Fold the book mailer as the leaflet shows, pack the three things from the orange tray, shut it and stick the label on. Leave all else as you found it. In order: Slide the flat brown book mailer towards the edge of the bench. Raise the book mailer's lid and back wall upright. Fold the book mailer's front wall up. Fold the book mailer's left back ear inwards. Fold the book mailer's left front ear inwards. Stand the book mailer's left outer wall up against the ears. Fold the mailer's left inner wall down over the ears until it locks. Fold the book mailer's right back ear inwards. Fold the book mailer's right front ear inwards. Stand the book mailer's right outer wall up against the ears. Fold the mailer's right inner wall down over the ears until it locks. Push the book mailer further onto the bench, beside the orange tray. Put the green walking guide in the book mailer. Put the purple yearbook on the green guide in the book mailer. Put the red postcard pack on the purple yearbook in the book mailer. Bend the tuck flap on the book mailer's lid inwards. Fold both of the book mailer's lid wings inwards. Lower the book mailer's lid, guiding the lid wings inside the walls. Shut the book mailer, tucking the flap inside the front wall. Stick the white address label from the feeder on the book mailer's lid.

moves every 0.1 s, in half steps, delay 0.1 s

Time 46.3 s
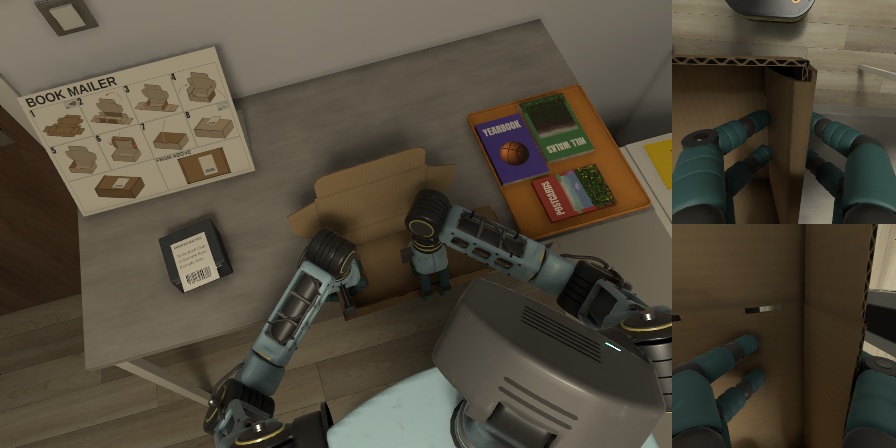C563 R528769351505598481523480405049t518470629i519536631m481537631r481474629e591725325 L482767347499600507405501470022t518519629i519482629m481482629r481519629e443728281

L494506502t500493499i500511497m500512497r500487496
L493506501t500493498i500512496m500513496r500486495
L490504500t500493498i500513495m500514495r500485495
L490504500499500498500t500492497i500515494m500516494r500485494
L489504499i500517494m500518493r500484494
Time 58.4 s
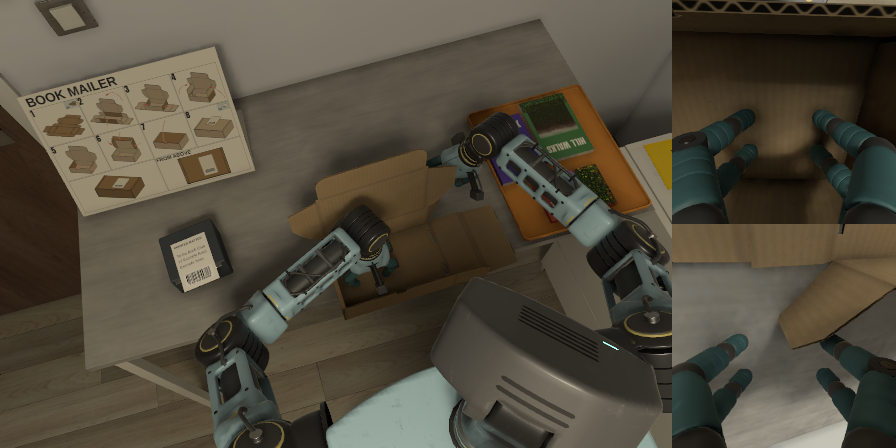C563 R541762406467593517408472472062t518461631i519539631m481539631r481461631e605712335 L497769357499600504405500470049t519532631i519467631m481467631r481533631e443714302

R563502428512502496500
R542504415512502498500i500499501 L500528500i500491502
R517504406
R497504404
R472502412
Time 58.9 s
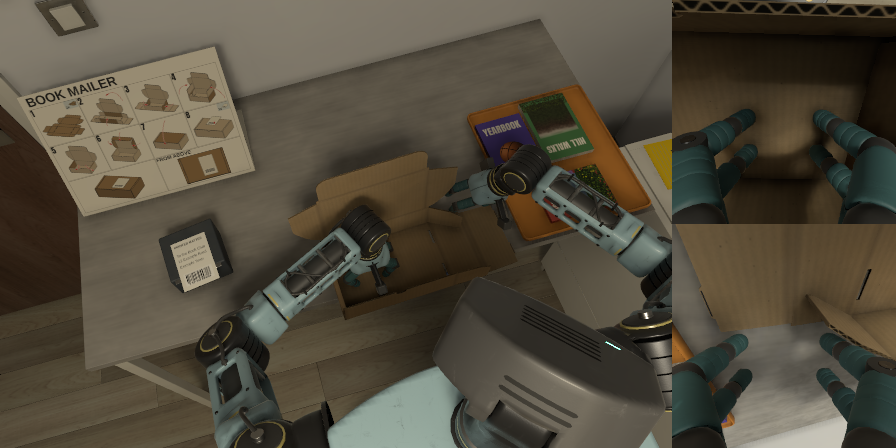C563 R552762391469591526407476472061t518461631i519539631m481539631r481461631e623712323 L497769357499600504405500470049t519533631i519467631m481467631r481533631e442714302

R450502422
R432502442i500501500 Lt499497501
R420502459499498498500
R418502479499498496500
R427502492498498494500
